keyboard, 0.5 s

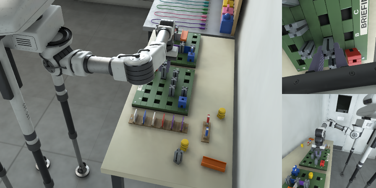R 110 912 1143, 0 100 0, -97 0 23, 23. Base. Camera 1807, 0 69 73, 100 0 0

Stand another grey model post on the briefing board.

> f14 x23
